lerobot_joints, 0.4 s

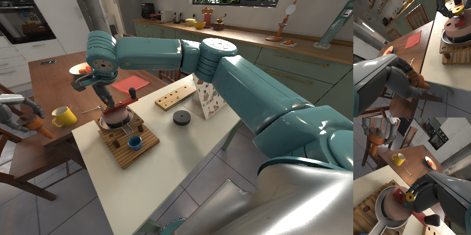R joints 108 22 -88 87 -114 73 -125, 613 -48 206, 0 0 -100, 97 23 0, 27, tips 17 25 124, 22 68 125, 4 68 125. L joints 92 31 -62 65 76 -71 -6, 681 197 193, 0 0 -100, -82 57 0, 46, tips 16 -14 124, 21 -74 125, 4 -75 125. Torso joints 239. Base. Camera 162 -48 495, 57 -41 -71, -59 -81 0
{"right_j1.pos": 107.7, "right_j2.pos": 21.9, "right_j3.pos": -87.7, "right_j4.pos": 87.1, "right_j5.pos": -113.6, "right_j6.pos": 73.0, "right_j7.pos": -124.7, "right_grip.pos": 28, "right_thumb_x.pos": 16.8, "right_thumb_y.pos": 25.5, "right_thumb_z.pos": 124.4, "right_index_x.pos": 21.8, "right_index_y.pos": 67.5, "right_index_z.pos": 125.3, "right_middle_x.pos": 3.7, "right_middle_y.pos": 68.1, "right_middle_z.pos": 124.9, "left_j1.pos": 92.3, "left_j2.pos": 31.1, "left_j3.pos": -61.7, "left_j4.pos": 64.7, "left_j5.pos": 76.3, "left_j6.pos": -71.3, "left_j7.pos": -5.8, "left_grip.pos": 48, "left_thumb_x.pos": 15.6, "left_thumb_y.pos": -14.0, "left_thumb_z.pos": 124.4, "left_index_x.pos": 20.9, "left_index_y.pos": -74.2, "left_index_z.pos": 125.1, "left_middle_x.pos": 4.3, "left_middle_y.pos": -75.3, "left_middle_z.pos": 125.0, "t1.pos": 238.9, "forward.pos": 0.0, "left.pos": 0.0, "turn_left.pos": 0.0}

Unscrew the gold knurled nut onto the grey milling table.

{"right_j1.pos": 109.7, "right_j2.pos": 3.8, "right_j3.pos": -90.9, "right_j4.pos": 69.0, "right_j5.pos": -117.6, "right_j6.pos": 101.8, "right_j7.pos": -78.5, "right_grip.pos": 29, "right_thumb_x.pos": 14.7, "right_thumb_y.pos": 27.8, "right_thumb_z.pos": 124.4, "right_index_x.pos": 20.8, "right_index_y.pos": 66.0, "right_index_z.pos": 125.3, "right_middle_x.pos": 3.7, "right_middle_y.pos": 65.8, "right_middle_z.pos": 125.0, "left_j1.pos": 92.4, "left_j2.pos": 31.1, "left_j3.pos": -61.7, "left_j4.pos": 64.7, "left_j5.pos": 76.3, "left_j6.pos": -71.3, "left_j7.pos": -5.8, "left_grip.pos": 32, "left_thumb_x.pos": 17.0, "left_thumb_y.pos": -42.0, "left_thumb_z.pos": 118.4, "left_index_x.pos": 19.7, "left_index_y.pos": -57.3, "left_index_z.pos": 121.2, "left_middle_x.pos": 4.7, "left_middle_y.pos": -65.1, "left_middle_z.pos": 122.3, "t1.pos": 238.9, "forward.pos": 0.0, "left.pos": 0.0, "turn_left.pos": 0.0}
